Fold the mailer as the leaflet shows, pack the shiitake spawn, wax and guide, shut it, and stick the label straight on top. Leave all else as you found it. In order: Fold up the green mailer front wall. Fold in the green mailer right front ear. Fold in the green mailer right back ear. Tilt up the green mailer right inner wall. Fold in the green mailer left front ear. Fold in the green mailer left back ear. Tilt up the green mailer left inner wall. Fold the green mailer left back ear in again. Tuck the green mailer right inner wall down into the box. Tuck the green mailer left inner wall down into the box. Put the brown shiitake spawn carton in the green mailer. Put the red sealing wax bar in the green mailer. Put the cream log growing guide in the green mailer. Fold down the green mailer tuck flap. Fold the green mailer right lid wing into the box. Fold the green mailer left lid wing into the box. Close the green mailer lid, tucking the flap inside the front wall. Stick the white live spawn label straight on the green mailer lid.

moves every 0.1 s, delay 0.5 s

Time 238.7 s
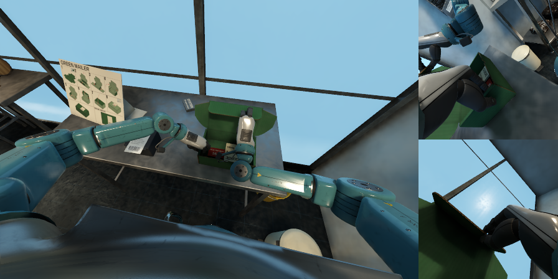C553 R535593351520526595506403525000t515538624i522551626m503552625e590588271 L492634335514597518403510522004t513465624i517447625m503446625e403575298 E511553

R500498499
Li498516493m501508497
hold
Rt502523490i498484493m501494498 Lt502479492i499515494m501507497
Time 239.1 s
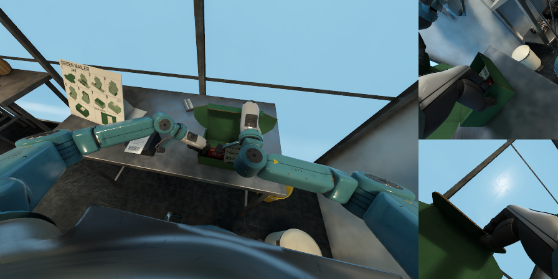C553 R534586347516563576513422561000t516538624i522550625m504551624e593583273 L492634335514597518403510522004t514465624i520447625m504446625e403575298 E511553

Rt501511496i499493497m500497499 Lt501490497i501507497m500503498
Rt500499500i501500500m500500499 Lt501500500i501500500m499500500
Ri501501500m500501499 Lt500501500i500499500m499499500
Rt500499500i500502500m500502500 Lt500502500i500499500m500498500
